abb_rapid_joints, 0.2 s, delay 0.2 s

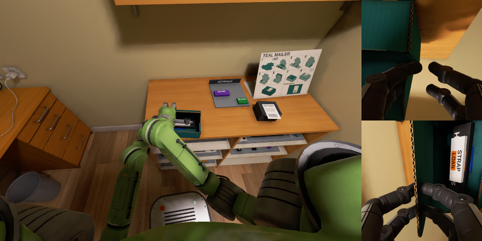R joints -46 -29 68 90 98 115 4, 492 -20 984, 78 -19 -60, -59 14 -80, 0, tips 18 -9 145, 18 4 145, -18 4 145, -18 -8 145. L joints -16 -47 48 104 13 -48 -76, 507 75 874, 86 -25 -45, 26 96 -3, 8, tips 19 16 145, 18 -7 144, -18 -33 151, -18 15 146. Torso joints 641. Base. Camera 100 -9 1476, 56 -8 -82, -15 -99 0
T_ROB_R: MoveAbsJ [-45.8,-28.8,67.9,89.9,98.4,114.9,4.0], vmax, fine, tool0;
T_ROB_R: g_MoveTo 0.0;
T_ROB_R: Set_thumb [18.4,-8.8,145.0];
T_ROB_R: Set_index [18.4,3.7,144.8];
T_ROB_R: Set_middle [-18.4,4.4,144.8];
T_ROB_R: Set_ring [-18.4,-8.0,145.2];
T_ROB_L: MoveAbsJ [-15.8,-46.7,47.5,103.9,13.3,-48.2,-76.0], vmax, fine, tool0;
T_ROB_L: g_MoveTo 7.7;
T_ROB_L: Set_thumb [18.7,16.3,145.3];
T_ROB_L: Set_index [18.4,-7.4,144.0];
T_ROB_L: Set_middle [-18.4,-33.0,151.3];
T_ROB_L: Set_ring [-18.4,14.8,145.9];
Set_torso [640.5];
Set_base [0.0,0.0,0.0];

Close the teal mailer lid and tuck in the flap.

T_ROB_R: MoveAbsJ [-45.4,-28.8,67.7,89.9,98.3,114.6,4.2], vmax, fine, tool0;
T_ROB_R: Set_thumb [18.6,15.0,130.7];
T_ROB_R: Set_index [18.4,-29.0,120.5];
T_ROB_R: Set_middle [-18.4,-29.2,120.7];
T_ROB_R: Set_ring [-18.4,27.5,120.7];
T_ROB_L: MoveAbsJ [-1.4,-33.9,67.0,84.5,49.4,-101.7,-86.6], vmax, fine, tool0;
T_ROB_L: g_MoveTo 7.9;
T_ROB_L: Set_thumb [18.8,14.2,145.3];
T_ROB_L: Set_index [18.4,-9.8,144.7];
T_ROB_L: Set_middle [-18.4,7.0,136.3];
T_ROB_L: Set_ring [-18.4,14.7,146.5];
Set_base [0.0,-0.1,0.0];
